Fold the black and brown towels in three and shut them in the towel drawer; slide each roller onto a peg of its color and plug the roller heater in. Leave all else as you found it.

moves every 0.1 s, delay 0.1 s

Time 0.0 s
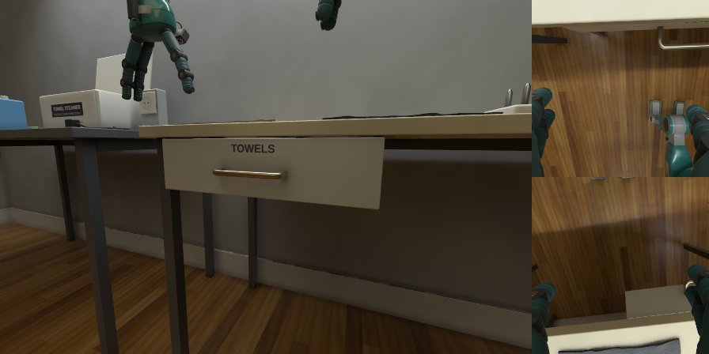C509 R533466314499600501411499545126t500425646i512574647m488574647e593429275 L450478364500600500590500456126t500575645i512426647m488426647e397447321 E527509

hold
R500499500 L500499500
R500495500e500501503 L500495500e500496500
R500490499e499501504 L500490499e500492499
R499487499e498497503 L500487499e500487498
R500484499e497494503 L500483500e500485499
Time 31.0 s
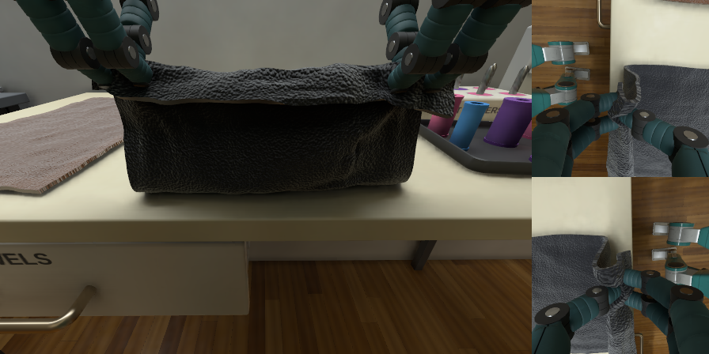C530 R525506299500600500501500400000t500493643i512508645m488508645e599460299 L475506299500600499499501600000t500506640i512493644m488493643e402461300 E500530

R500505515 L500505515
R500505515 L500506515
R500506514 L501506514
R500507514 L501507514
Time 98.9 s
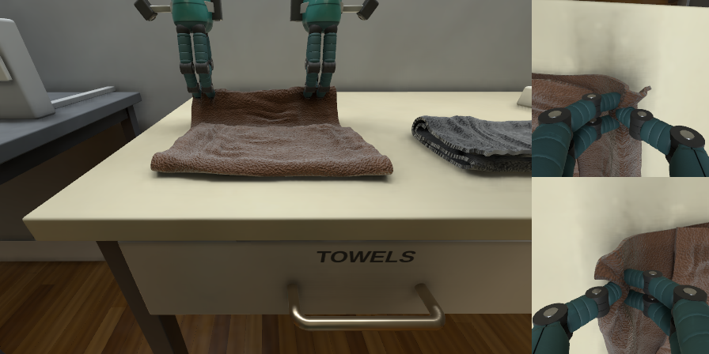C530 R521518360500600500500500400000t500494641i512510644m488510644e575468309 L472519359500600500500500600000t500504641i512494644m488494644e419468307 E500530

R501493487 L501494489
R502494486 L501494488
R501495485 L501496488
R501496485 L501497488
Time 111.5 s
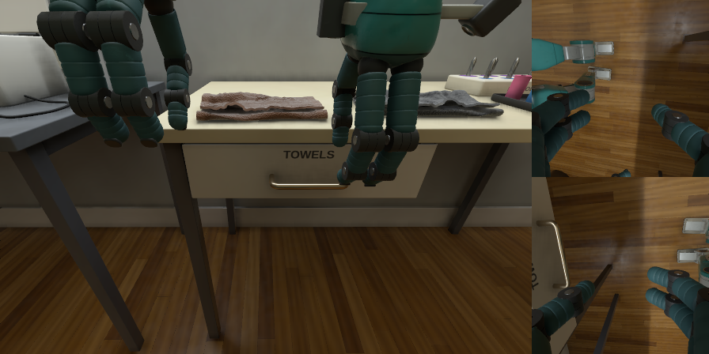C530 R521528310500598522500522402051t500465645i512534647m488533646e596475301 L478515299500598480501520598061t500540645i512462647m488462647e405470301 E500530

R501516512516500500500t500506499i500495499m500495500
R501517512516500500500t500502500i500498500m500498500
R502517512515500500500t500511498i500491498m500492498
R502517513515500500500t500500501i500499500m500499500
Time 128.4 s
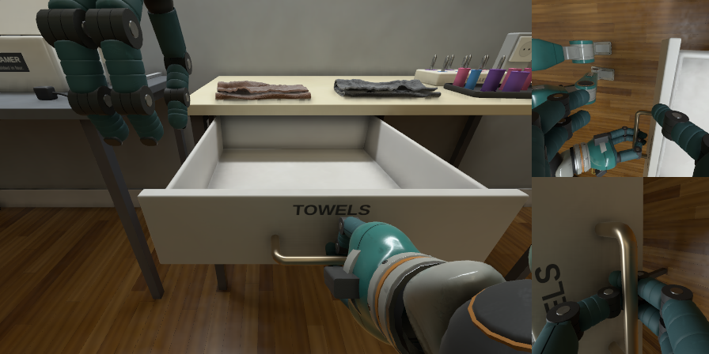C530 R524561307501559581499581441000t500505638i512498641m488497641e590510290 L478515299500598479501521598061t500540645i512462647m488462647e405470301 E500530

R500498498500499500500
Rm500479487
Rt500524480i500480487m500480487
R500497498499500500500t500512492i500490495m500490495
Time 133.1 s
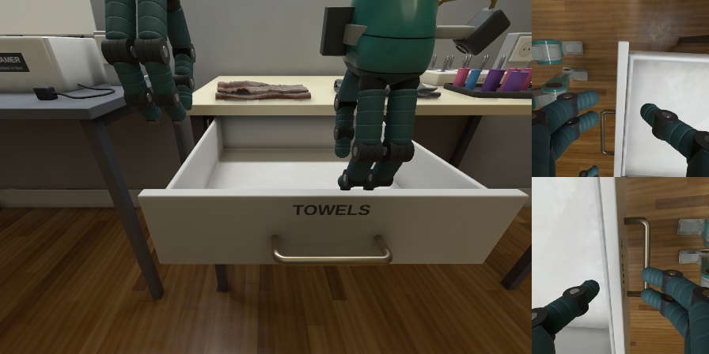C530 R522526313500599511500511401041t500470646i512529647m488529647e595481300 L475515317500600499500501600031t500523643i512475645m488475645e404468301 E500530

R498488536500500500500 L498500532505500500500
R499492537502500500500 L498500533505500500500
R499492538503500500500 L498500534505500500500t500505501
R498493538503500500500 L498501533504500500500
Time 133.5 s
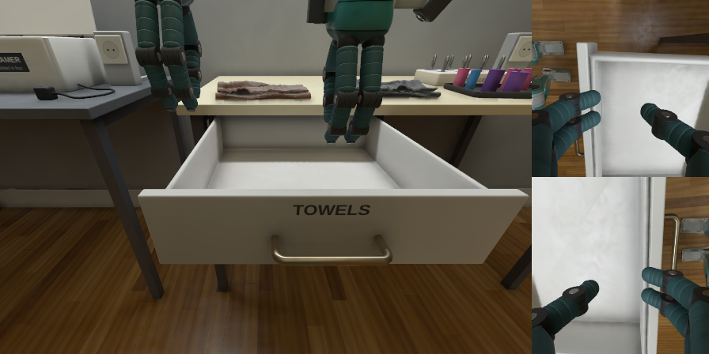C530 R521522329500599511500511401041t500470646i512529647m488529647e592477302 L474515332500600506500494600041t500530645i512472647m488472647e406468302 E500530

R498492538503500500500 L498501533504500500500
R499492538503500500500 L498501533505500500500
R499492537 L499500533505500500500
R499493537502500500500 L499500533504500500500
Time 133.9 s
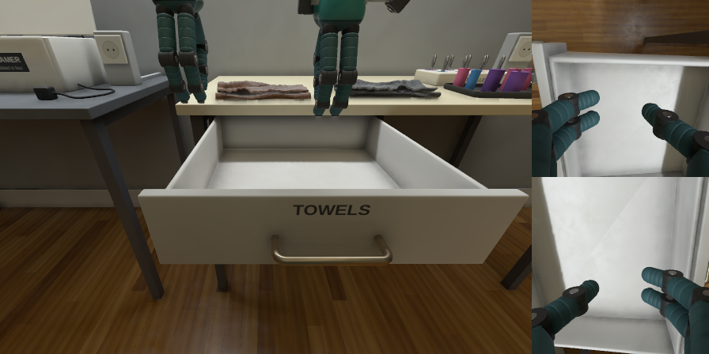C530 R521518345500599514500514401041t500470646i512529647m488529647e587474305 L473515347500599512500488599041t500530645i512472647m488472647e409468304 E500530

R498493536503500500500 L498501532504500500500
R499494530 L498501526504500500500
R499495521502500500500 L499500518503500500500
R500497510 L500500510
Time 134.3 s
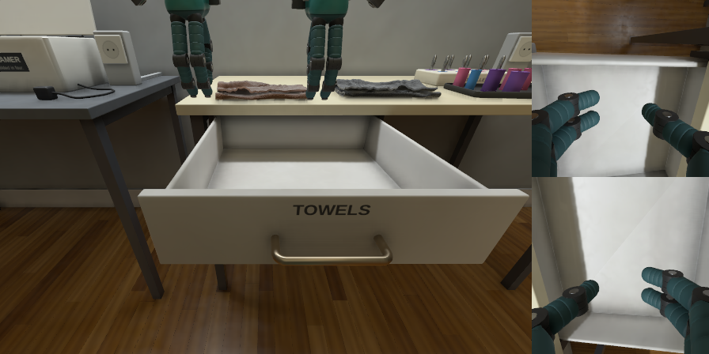C530 R520516358500599517500517401041t500470646i512529647m488529647e581472307 L472516358500599516500484599041t500530645i512472647m488472647e413467305 E500530

R500499503 L500500503
hold
hold
B501500500
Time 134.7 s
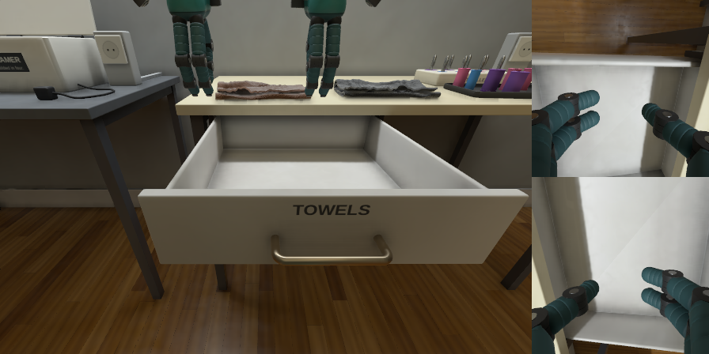C530 R520515359500598517500517402041t500470646i512529647m488529647e581472307 L472515359500599517500483599041t500530645i512472647m488472647e413467305 E500530

B508500500
B521500500
B535501500
B547501500
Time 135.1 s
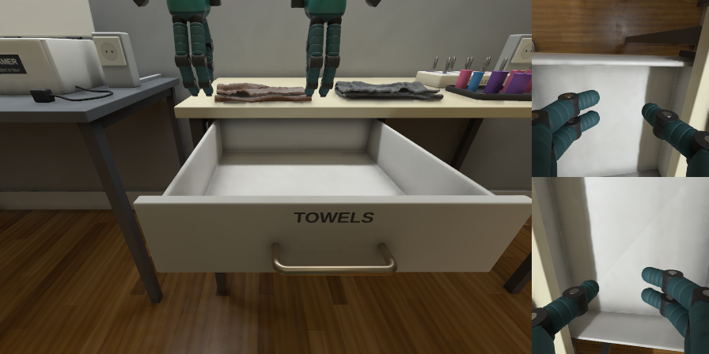C530 R520515359500598518500518402041t500470646i512529647m488529647e581472308 L472515359500598517500483598041t500530645i512472647m488472647e413468306 E500530

B556501500
B560501500
B558501499
B554501499
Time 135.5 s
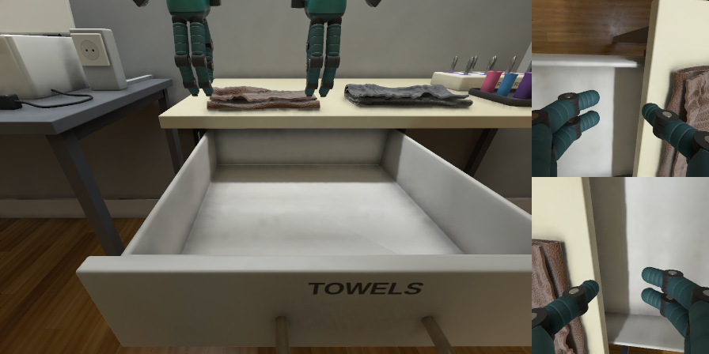C530 R520515359500598518500518402041t500470646i512529647m488529647e581472304 L472516359500599517500483599041t500530645i512472647m488472647e413467302 E500530

B545501500
B534501500
B519501500
hold
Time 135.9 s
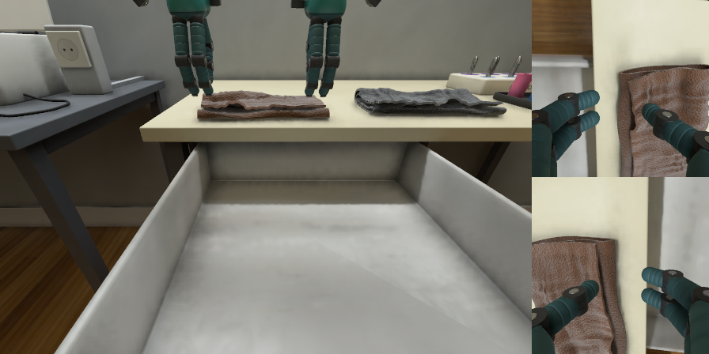C530 R520516359500599517500517401041t500470646i512529647m488529647e581472306 L472516359500599517500483599041t500530645i512472647m488472647e413467304 E500530

hold
hold
hold
hold
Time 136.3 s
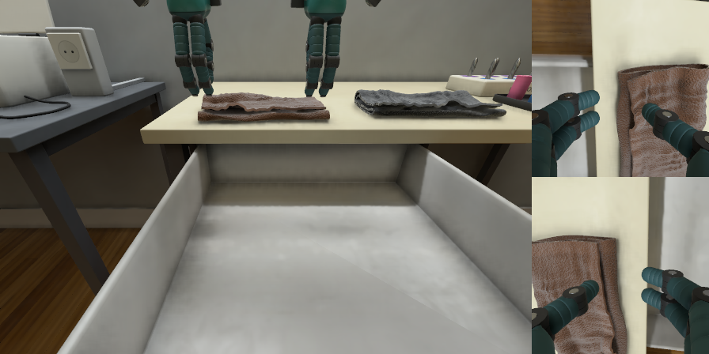C530 R520515359500598518500518402041t500470646i512529647m488529647e581472307 L472515359500599517500483599041t500530645i512472647m488472647e413468305 E500530

hold
hold
R500502502t500499500i500501500m500501500 L501502501t500501500i500499500m500499500
R500505505501500500500t500498500i500502500m500502500 L501505504501500500500t500502500i500497500m500497500
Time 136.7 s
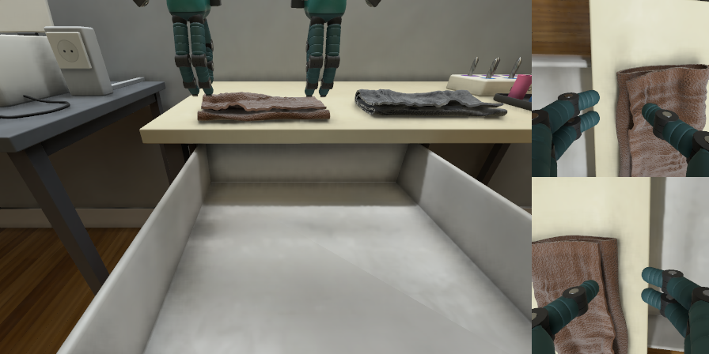C530 R520516359500598518500518402042t500470646i512529647m488529647e581472307 L473516359500599517500483599042t500530645i512472647m488471647e414468305 E500530

R501508508502500500500 L502508506502500500500
R501509510502500500500t500497500i500503500m500503500 L502509508503500500500t500503500i500497500m500497500
R501510511502500500500 L502510508t500502500
R501511511502500500500t500498500i500502500m500503500 L502511508502500500500t500502500i500498500m500498500
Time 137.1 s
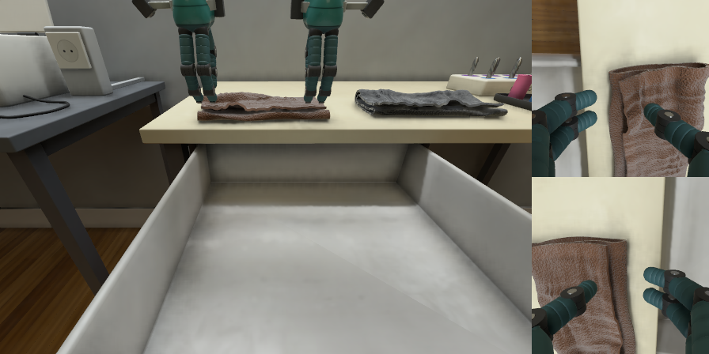C530 R520519363500598520500520402047t500467645i512532647m488531647e580474307 L473520362500598520500480598047t500533645i512468647m488468647e415470306 E500530

R501512509502500500500 L502512507503500500500
R501512507502500500500i500501500m500501500 L502513505
R500513504 L501513503
R500514501 L500514501
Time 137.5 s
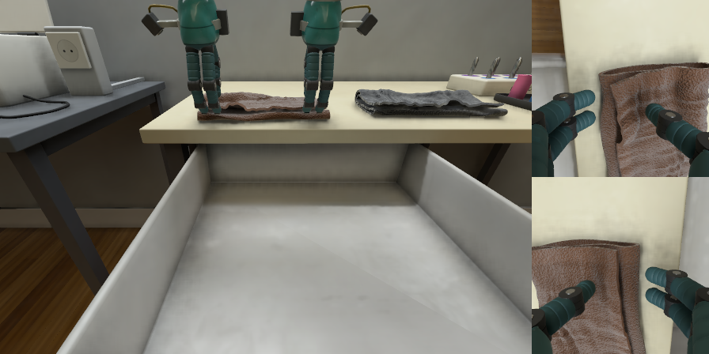C530 R521525367500597522500522403049t500466645i512533647m488533647e579476307 L474525365500597523500477597049t500534645i512467647m488467647e416472306 E500530

R500512500 L499512500
R500508500 L500509500
R500504500
hold
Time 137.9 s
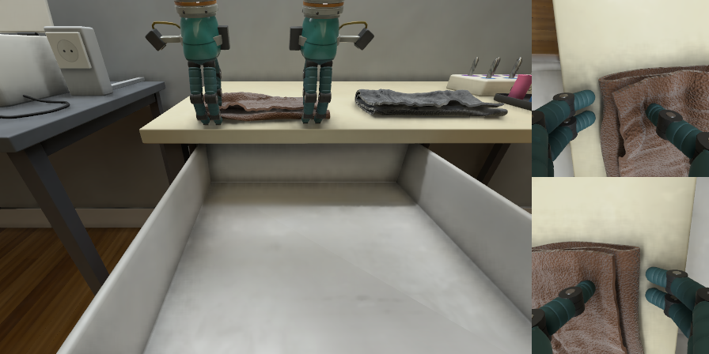C530 R521528367500597523500523403049t500466645i512532647m488532646e579478307 L474529365499597523500477597049t500534645i512468647m488468647e416474306 E500530

hold
Lm500499500
Ri500501500 L500501500i500499500
Rm500501500 L500502500
hold
Lm500498500
R500502500i500502500m500502501 L500502501
Li500498500
Lm500498500
R500503501i500502501 Li500498501
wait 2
R500503500t500503500i500497501m500498501 Lt500497501i500502501m500503501
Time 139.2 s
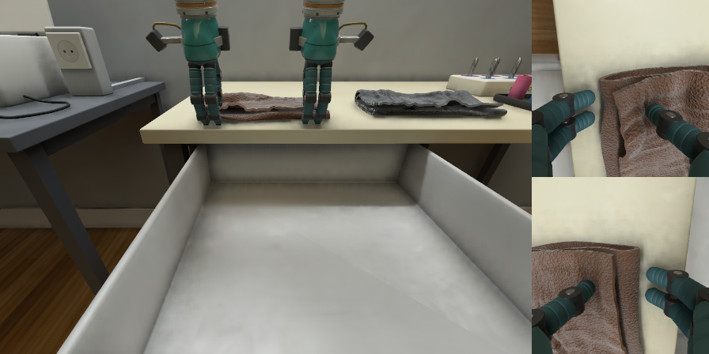C530 R521528367500597522500522403049t500466645i512533646m488533646e579478307 L474529365499597522500478597049t500534645i512468646m488467646e416474306 E500530

Rt500511498i500492499m500492499 Lt500489498i500508499m500508499
Rt500527491i500479495m500479495 Lt500473491i500521495m500521495
R500502501t500540481i500468488m500468488 Lt500460480i500533488m500532488
Rt500496502i500501501m500501501 Lt500504502i500499501m500499501
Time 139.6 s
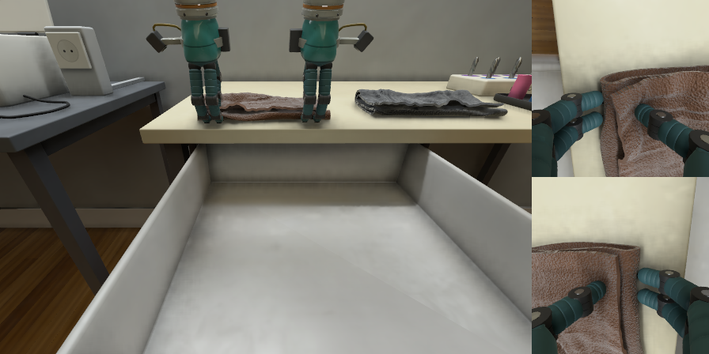C530 R521529367500597522500522403007t500491638i512515642m488514642e579478307 L474529365499597522500478597007t500510638i512486642m488485642e416474305 E500530

R500500500t500494505i500502503m500502503 L500500500t500505505i500498503m500498503
Rt500500503i500498501m500498501 L500502500t500499502i500502501m500503501
R500503501t500506499i500494499m500494499 Lt500494499i500505499m500506499
R500503501t500503500i500497500m500497500 Lt500497500i500503500m500503500
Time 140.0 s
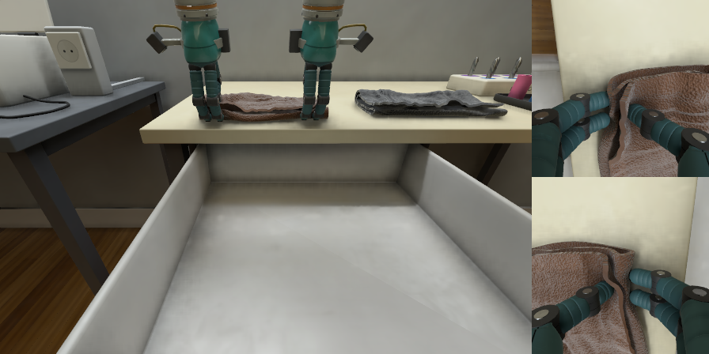C530 R521529367500597523500523403009t500488642i512514644m488514644e579479307 L474530365500597523500477597010t500512642i512486644m488485644e416475305 E500530

R500503500t500499501 L500501500t500500502
Rt500498502i500501501m500501501 L500502500t500502502i500499501m500499501
Rt500497502i500501501m500501501 Li500499501
R501503501i500501501m500501501 L500502501
Rt500497502i500501501m500501501 Lt500502501m500499501
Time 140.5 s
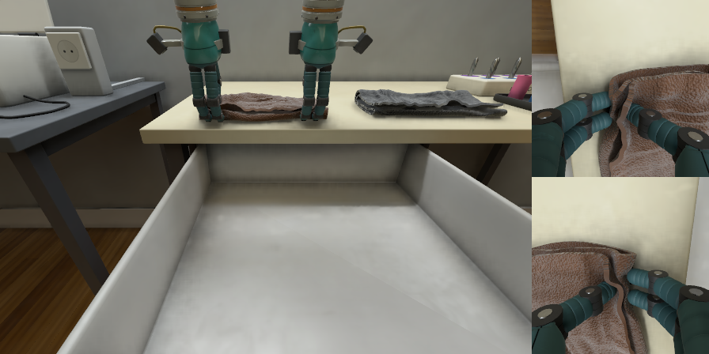C530 R521529367500597523500523403011t500487644i512515646m488515646e579479307 L474530365500597523500477597013t500513644i512484646m488483646e416475306 E500530

L500502501
Lt500503502i500499501
L500503501
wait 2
Rt500496502i500502501m500502501 L499502501t500504501i500498501m500499501
Rt500492502i500505501m500505501 Lt500507501i500496501m500496501
Rt500490502i500506501m500507501 Lt500509501i500494500m500495500
Rt500491501i500507500 Lt500508501i500494500m500494500
R500503500t500492501i500507501m500507501 L500503500t500506501i500493501
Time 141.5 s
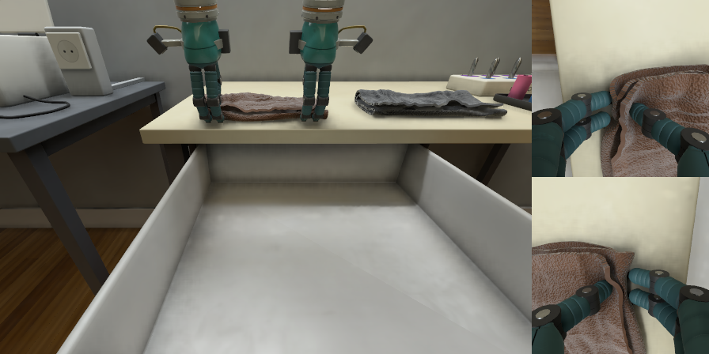C530 R521529367500597523500523403018t500482645i512517646m488517646e579479307 L474530365500597523500477597019t500519645i512483646m488482646e416475306 E500530

Ri500507501m500508501 Lt500505501i500494501m500495501
Rt500496500i500506501m500508501 Li500494501m500495501
Rt500502500i500501501m500502501 Lt500498500i500499501m500500501
Rt500511497i500494499m500494499 Lt500488497i500506499m500506499
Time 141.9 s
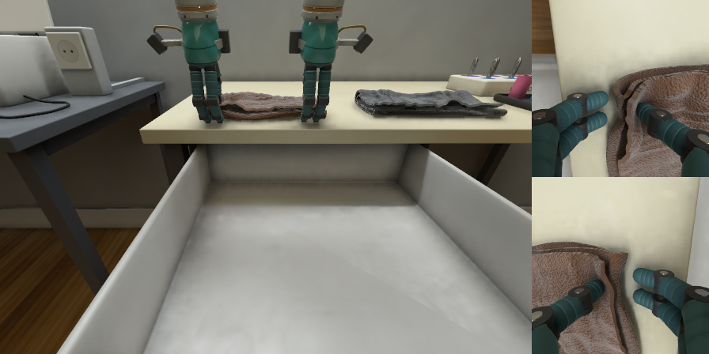C530 R521529367500597523500523403028t500475645i512521646m488521646e579479307 L474530365500597523500477597028t500525646i512480646m488479646e416475306 E500530

Rt500526489i500482494m500481494 Lt500473489i500518494m500518494
Rt500538478i500471486m500470486 L500502500t500462477i500530486m500529486
Rt500535477i500470485m500470485 L500501500t500470482i500525489m500525489
Rt500529481 L500501500t500472481i500524488m500524488
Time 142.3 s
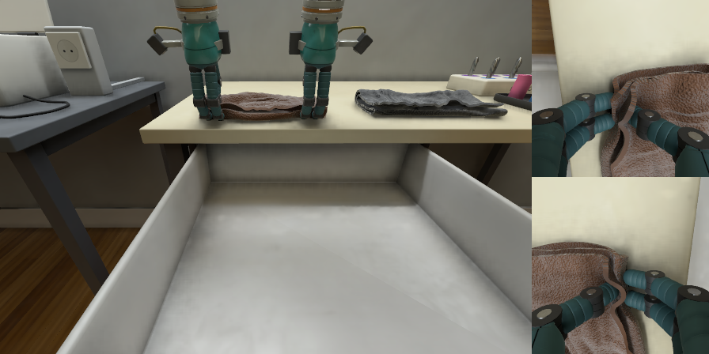C530 R521530367500597523500523403000t500492640i512509642m488509642e579479307 L474530365500597523500477597003t500509641i512490643m488490643e416475305 E500530

R500502500t500527482i500476488 Lt500472482m500523489
Rt500526484i500478489m500477489 L500502500i500523489
Rt500524486i500480490m500479490 Lt500474484i500522490m500521490
R500503501t500522487i500482491m500481491 L500503501t500475485i500521490m500520491
Rt500519490i500484493m500484493 Lt500476486i500519491m500518492
Rt500515493i500487495m500487495 L499502501t500478488i500518492m500517493
Rt500517492i500485494m500485494 Lt500474485i500521490m500520491
Rt500529480i500475486m500474486 Lt500469478i500526485m500525486
R501503501t500531478i500472484m500472484 Lt500467477i500527485m500527485
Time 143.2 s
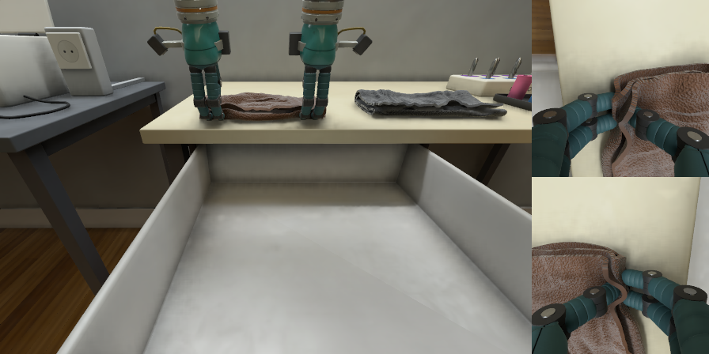C530 R521530367500597523500523403000t500492641i512509644m488508644e578479307 L474530365500597523500477597002t500510642i512490644m488490644e416475306 E500530

Rt500531477 Li500528484
Lt500467476
R500502500t500531477
hold
R501503501
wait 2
R500498500 L500498500
R501493498 L500493499
R501486497 L499487499
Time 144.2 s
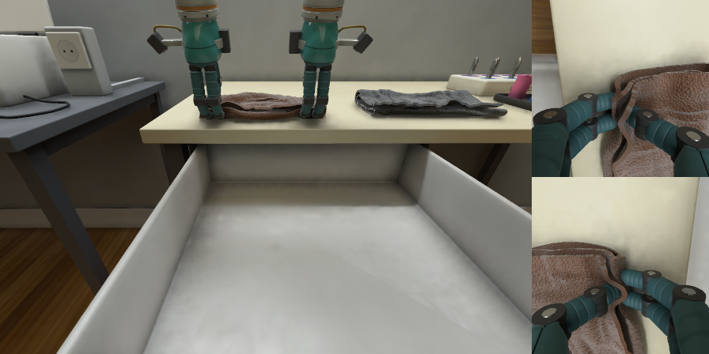C530 R521528367500597523500523403000t500493641i512508644m488508644e579478307 L474529365499597522500478597002t500509642i512490644m488491644e416474306 E500530

R500481495 L500481499500500499500
R500479494 L500478498
R501480493 L500480496
R502480492 L502480494
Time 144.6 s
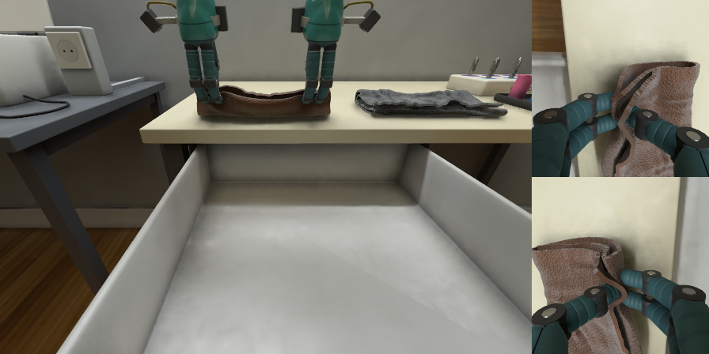C530 R521520364500597523500523403000t500493641i512508644m488508644e581474307 L474520364500597522500478597002t500509642i512490644m488491644e415470306 E500530

R503480491 L503481492
R503481490 L503481490
R504483489 L504482489
R505483488 L504482489
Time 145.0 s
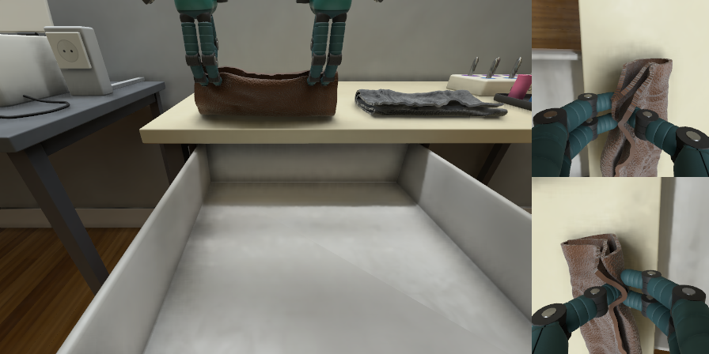C530 R522512360500597523500523403000t500493641i512508644m488508644e584471306 L476512360500597523500477597002t500509642i512490644m488491644e414466305 E500530

R505483488 L505484488
R507485487 L507486487
R509488486 L509488486
R512492485 L512491485
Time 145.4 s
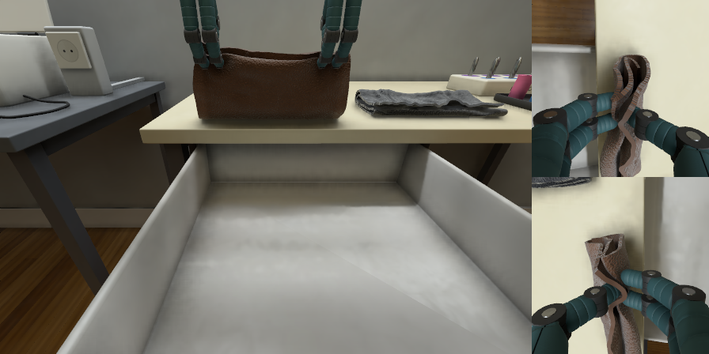C530 R526505354500597523500523403000t500493641i512508644m488508644e588468305 L478506354500597523500477597002t500509642i512490644m488491644e414463305 E500530

R514495484 L514495484
R515498485 L515499484
R515501485 L515501485
R515503485 L515502485
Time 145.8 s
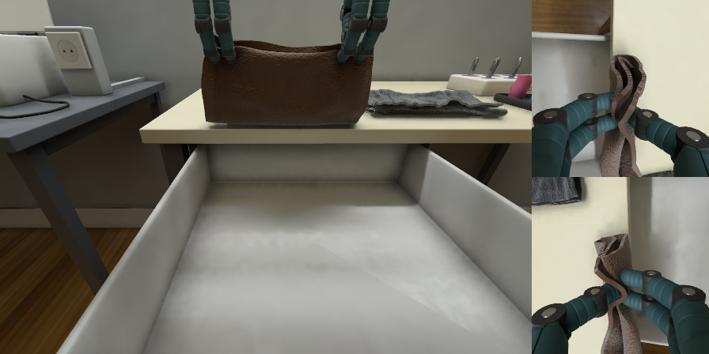C530 R532504347500597523500523403000t500493641i512508644m488508644e596468301 L485505347500597523500477597002t500509642i512490644m488491644e417463306 E500530

R516502485 L516502485499500500500
R516502486 L515502485
R515502486 L516502485
R515502485 L515502485
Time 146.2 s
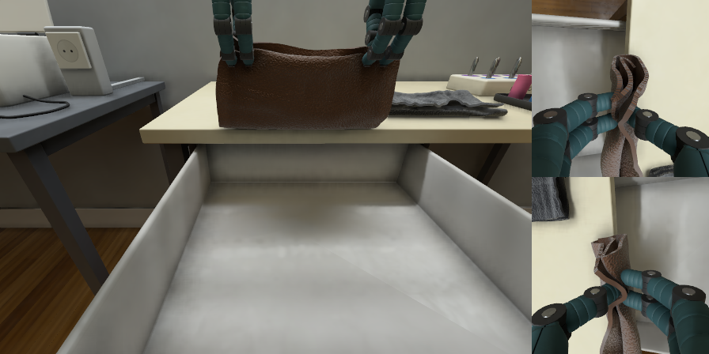C530 R539505341500597523500523403000t500493641i512508644m488508644e604469297 L492505341500598522500478598002t500509642i512490644m488491644e421463308 E500530

R515501485 L515502486
R512502488 L512502488
R508501492 L508501492
R504501496 L504500496
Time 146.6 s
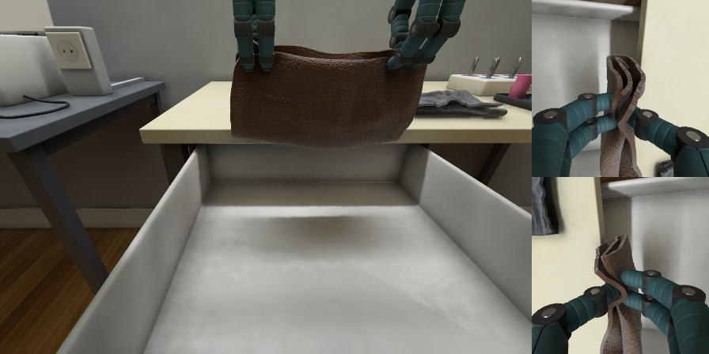C530 R544506336500597523500523403000t500493641i512508644m488508644e610469292 L497506336500598522500478598002t500509642i512490644m488491644e425464309 E500530

hold
R500500500 L500500500
hold
hold
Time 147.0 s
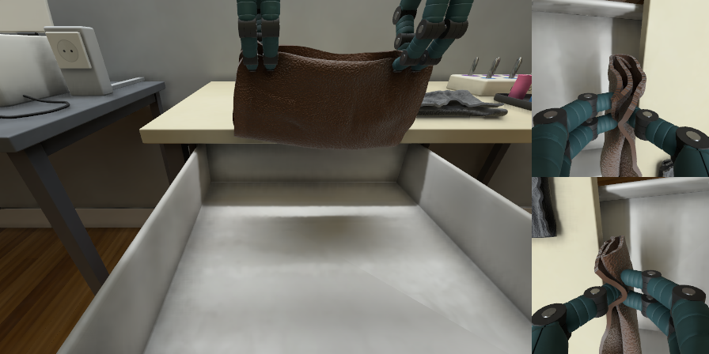C530 R544506335500597523500523403000t500493641i512508644m488508644e610469292 L497506336500598522500478598002t500509642i512490644m488491644e426464309 E500530

hold
hold
hold
hold
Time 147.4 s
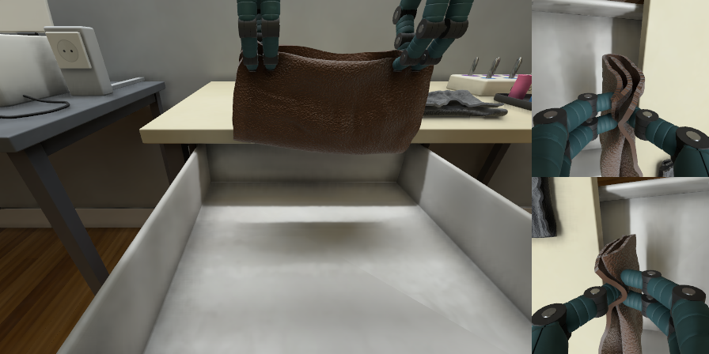C530 R544506335500597523500523403000t500493641i512508644m488508644e610469292 L497506336500598522500478598002t500509642i512490644m488491644e426464309 E500530

hold
hold
hold
hold
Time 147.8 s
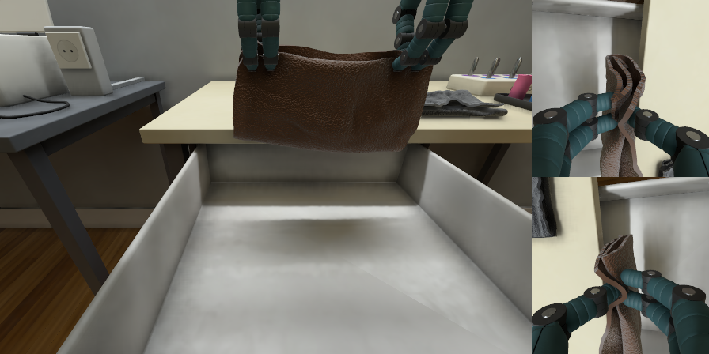C530 R544506335500597523500523403000t500493641i512508644m488508644e610469292 L497506336500598522500478598002t500509642i512490644m488491644e425464309 E500530

hold
hold
hold
hold
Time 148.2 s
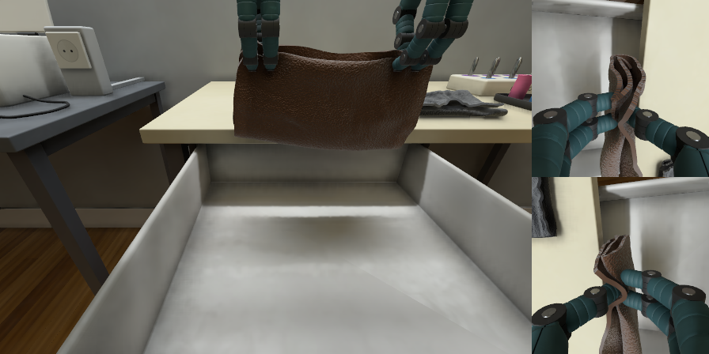C530 R544506335500597523500523403000t500493641i512508644m488508644e610469292 L497506336500598522500478598002t500509642i512490644m488491644e425464309 E500530

hold
hold
hold
hold
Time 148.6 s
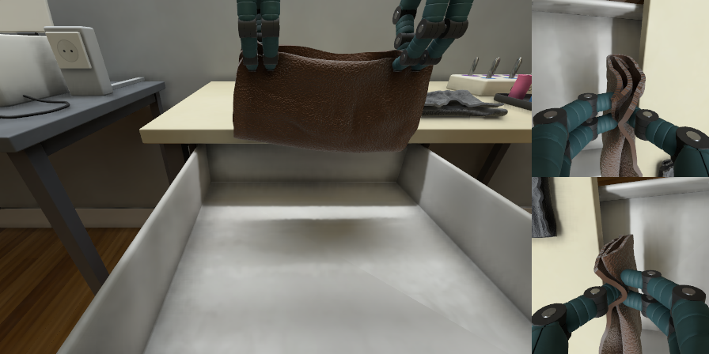C530 R544506335500597523500523403000t500493641i512508644m488508644e610469292 L497506336500598522500478598002t500509642i512490644m488491644e425464309 E500530

hold
hold
hold
hold
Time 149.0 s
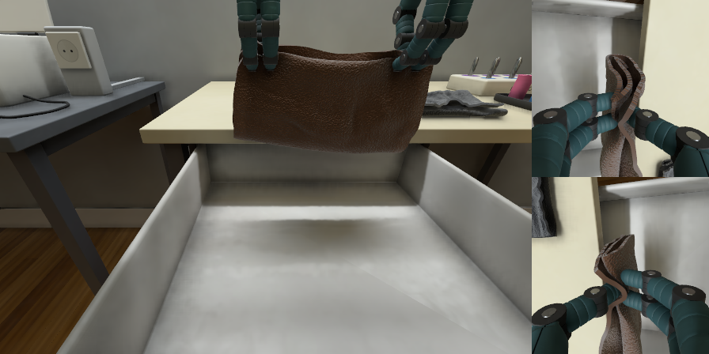C530 R544506335500597523500523403000t500493641i512508644m488508644e610469292 L497506336500598522500478598002t500509642i512490644m488491644e425464309 E500530

hold
hold
hold
hold
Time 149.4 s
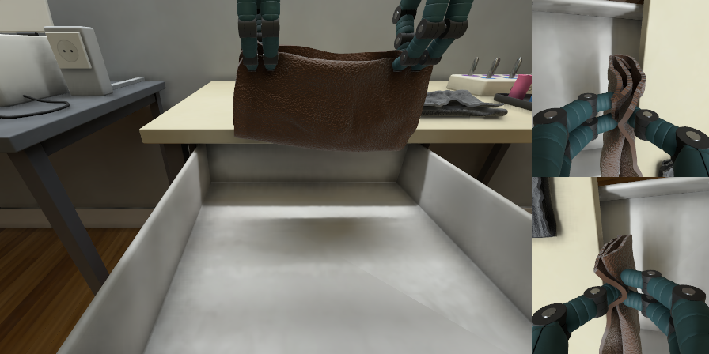C530 R544506335500597523500523403000t500493641i512508644m488508644e610469292 L497506336500598522500478598002t500509642i512490644m488491644e425464309 E500530

hold
hold
hold
hold
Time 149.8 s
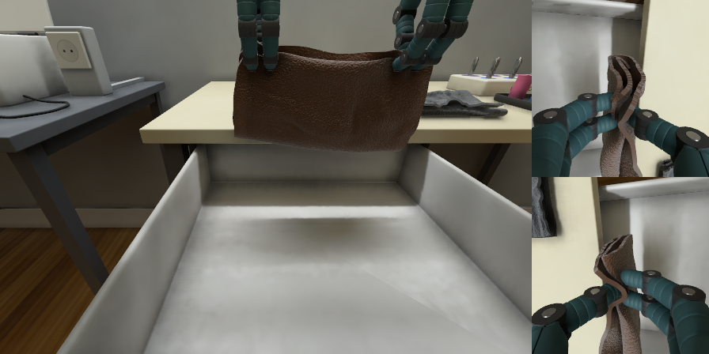C530 R544506335500597523500523403000t500493641i512508644m488508644e610469292 L497506336500598522500478598002t500509642i512490644m488491644e425464309 E500530

hold
hold
hold
hold
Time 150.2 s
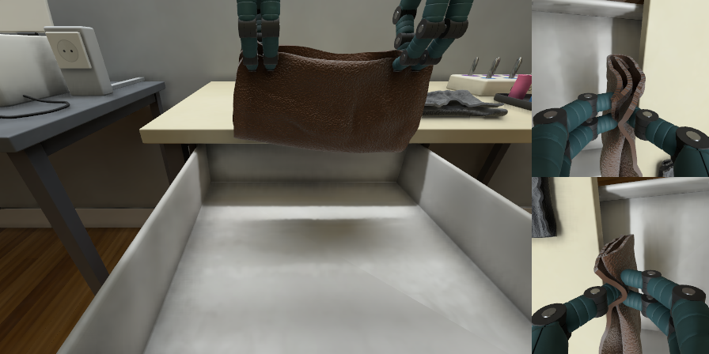C530 R544506335500597523500523403000t500493641i512508644m488508644e610469292 L497506336500598522500478598002t500509642i512490644m488491644e425464309 E500530

hold
hold
hold
R500504500502499500500 L500504500503500500500
R500509500505499500500 L500509500505500500500
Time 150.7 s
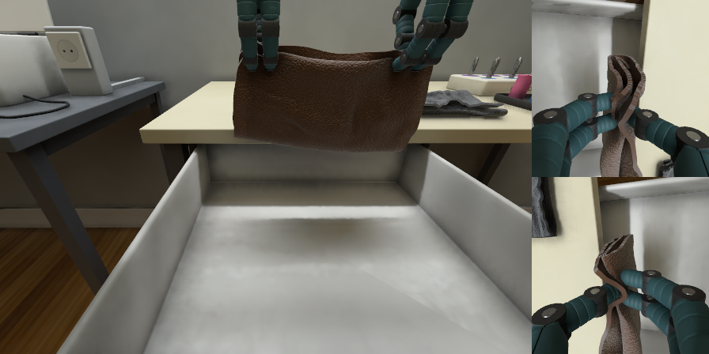C530 R544506335500597523500523403000t500493641i512508644m488508644e610469292 L497506336501597523500477597002t500509642i512490644m488491644e425464309 E500530

R501514500508500500500 L500514500508500500500
R501517501510500500500m500472484 L501518500510500500500
R500519501511500500500e508507492 L500520500511500501500
R500520500511500500500 L500520500512500500500
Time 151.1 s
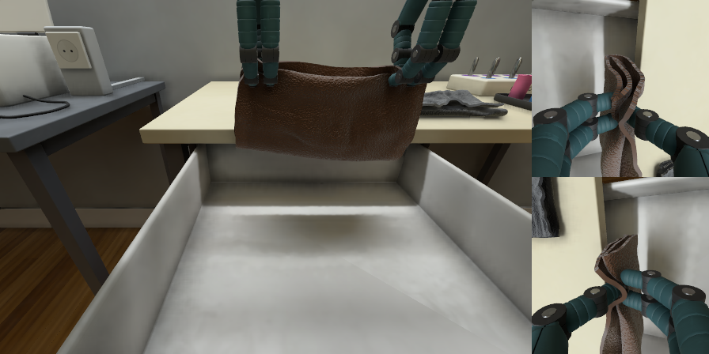C530 R544511336500594533500533406000t500492641i512508644m488508644e613472290 L497512336500594533500467594001t500509642i512491644m488491643e424467308 E500530

R500519501511500500500 L501519501511500500500
R500520502511500500500 L500519503510500500500
R500519504510499500500 L500520504510500500500
R500519505509499500500 L500520505510500500500
